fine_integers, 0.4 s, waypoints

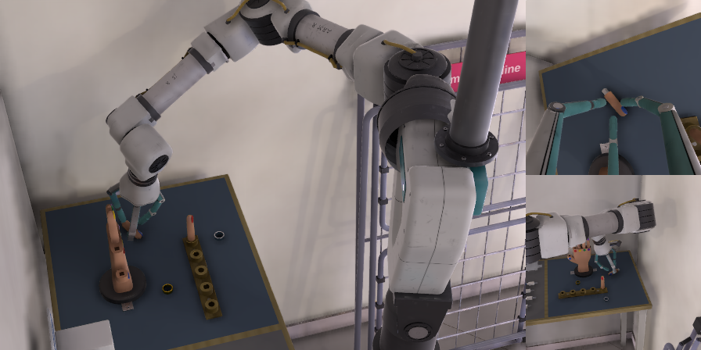R 579 -344 35, 25 -22 -94, -87 39 -32, 31, tips 0 -22 200, 19 11 200, -19 11 199. Base. Camera 202 904 1357, 5 -73 -68, -100 -7 0
57861,-34370,3522,-16179,25377,-4927,3079,0,-2187,19956,1892,1095,19967,-1884,1067,19935,0,0,0

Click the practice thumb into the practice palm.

57473,-34406,3449,-11558,24894,-8800,3028,0,-2056,19883,1947,1094,19993,-1820,1012,19916,-6,68,0
